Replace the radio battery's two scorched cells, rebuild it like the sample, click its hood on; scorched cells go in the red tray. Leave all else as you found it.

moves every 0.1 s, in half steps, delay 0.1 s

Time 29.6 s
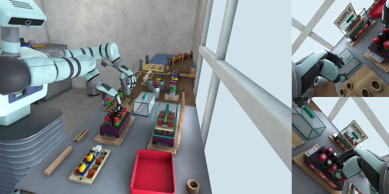C521 R464581411501600500598499481025t513521605i520558605m505558605e416529345 L475572458500600500402500518026t512480605i520442606m505441605e428537534

hold
R498498499
R498510499
R496520499500500502500
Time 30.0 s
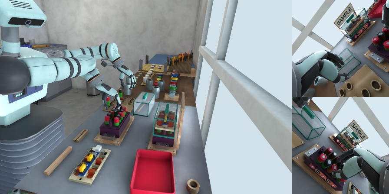C521 R464582411501600500598499481025t513521605i520558605m505558605e416529345 L475572458500600500402500518026t512480605i520442606m505441605e428537534

R496518499
R498512499
R498506499
hold
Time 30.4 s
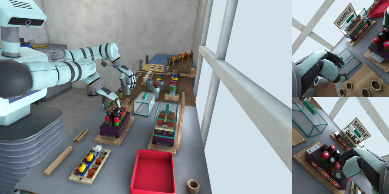C521 R463585411500600500598500481025t513521605i520558605m505557605e417531345 L475572458500600500402500518026t512480605i520442606m505441605e428537534

hold
hold
Rm500502501
hold
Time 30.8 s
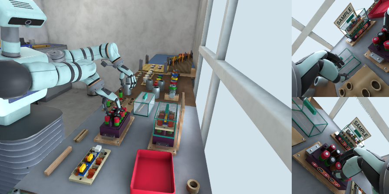C521 R463585411500600500598500481025t513521605i520558605m505558605e417531345 L475572458500600500402500518026t512480605i520442606m505441605e428537534

hold
hold
R500500500t500505500i500495500m500495500
hold
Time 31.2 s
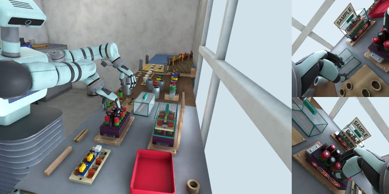C521 R463585411500600500598500481025t513521605i520558605m505558606e417531345 L475572458500600500402500518026t512480605i520442606m505441605e428537534

R500502498t500505500i500495500m500495500
R498502499t500505500i500494500m500494500
Rt500500499i500494500m500494500
Rt500502499i500499499m500499499
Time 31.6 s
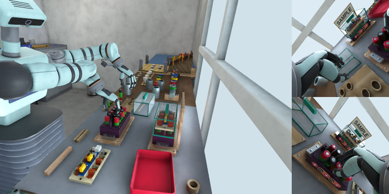C521 R464586411500600500598500481015t513524605i520552606m505552606e417531345 L475572458500600500402500518026t512480605i520442606m505441605e428537534

Rt501510497i499496498m500496497
Rt502519494i498493497m500493496
Rt502523492i498490497m499490496
Ri498489496
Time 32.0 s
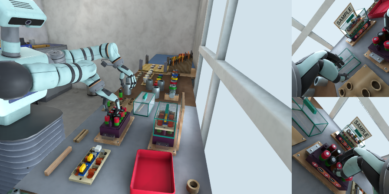C521 R464586411500600500598500481013t513526604i520552605m505551605e417532345 L475572458500600500402500518026t512480605i520442606m505441605e428537534

Rm499490495
R500496498
R498488499t503521492
R498476499
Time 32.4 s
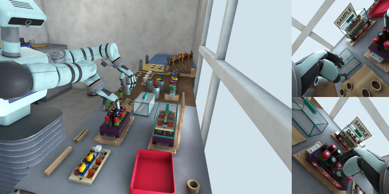C521 R464586411499600500598501481013t512526604i520551605m504551605e417532345 L475572458500600500402500518026t512480605i520442606m505441605e428537534

R498468499e498494499
R498464499
R496464499
R496462499
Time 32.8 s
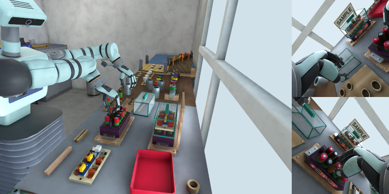C521 R464581411499600500598500481013t512526604i520552605m504551605e416530344 L475572458500600500402500518026t512480605i520442606m505441605e428537534

R498468499
R498478500
R498488499
hold
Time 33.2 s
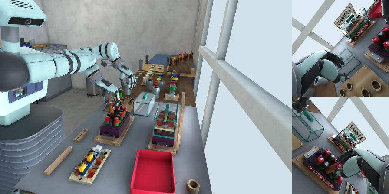C521 R464576411500600500598500481012t513526604i520552605m504551605e415526345 L475572458500600500402500518026t512480605i520442606m505441605e428537534

R498498499
hold
hold
hold
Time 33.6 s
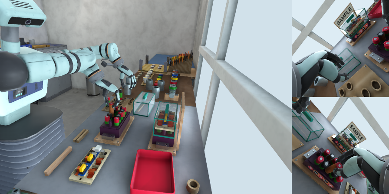C521 R464576411500600500598500481012t513526604i520552605m504551605e415526345 L475572458500600500402500518026t512480605i520442606m505441605e428537534

hold
hold
hold
hold
